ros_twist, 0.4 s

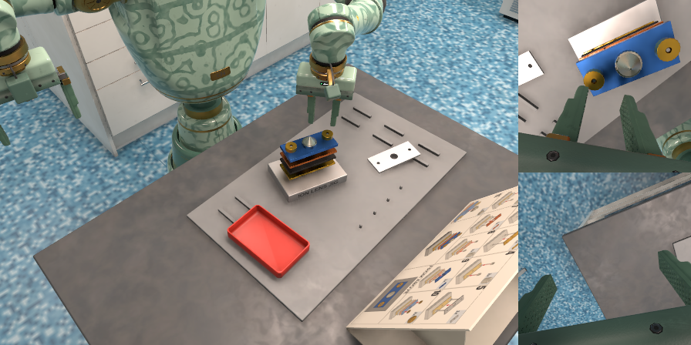R 352 -448 1171, 0 0 -100, 0 100 0, 110. L 504 55 1043, 1 1 -100, -72 -69 -1, 36. Base. Camera 1038 -434 1668, -57 35 -74, 54 84 -2

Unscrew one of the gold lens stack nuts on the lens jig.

right_twist: {linear: {x: 0.000, y: 0.000, z: 0.000}, angular: {x: 0.00, y: 0.00, z: 0.00}}
right_gripper: {position: 0.110}
left_twist: {linear: {x: 0.037, y: 0.016, z: -0.016}, angular: {x: 0.00, y: 0.02, z: -1.01}}
left_gripper: {position: 0.036}
cmd_vel: {linear: {x: 0.000, y: 0.000}, angular: {z: 0.000}}
